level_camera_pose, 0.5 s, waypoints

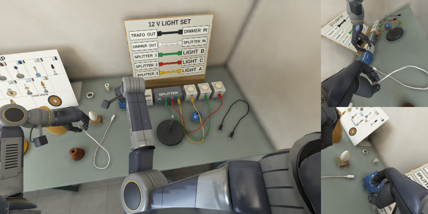R -166 565 396, 3 100 2, -63 0 78, 27, tips 15 26 124, 23 68 125, 6 68 125, -10 41 66, -22 39 60. L -331 562 263, 0 100 0, -74 0 -67, 6, tips 15 -34 125, 23 -54 125, 7 -56 126, -10 -42 56, -22 -42 51. Base. Camera 689, 0 84 55, 100 0 0
R459641349503600502437500578027t500500500i500500500m500500500r500500500l500500500 L417641316500600500426500433006t500500500i500500500m500500500r500500500l500500500 B500500500

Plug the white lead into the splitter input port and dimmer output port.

R440654346500600500408500539027m500499500 L417641316500600500426500433000t501482494i499507497m499509496
